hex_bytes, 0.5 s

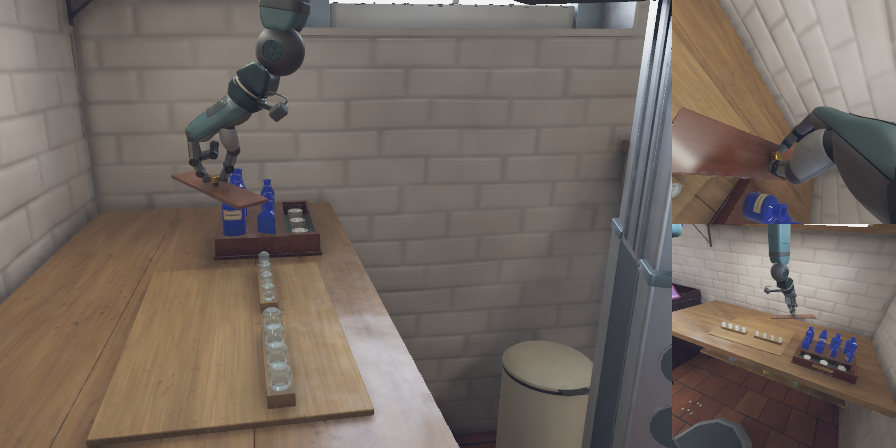R -207 178 919, -6 94 33, -99 0 -17, 5, tips 15 32 124, 16 60 125, 7 44 66. Camera 1159, 0 28 96, 100 0 0

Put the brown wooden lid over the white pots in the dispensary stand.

39B4979DA910871B2EFFF80080080080080080080180D7F5
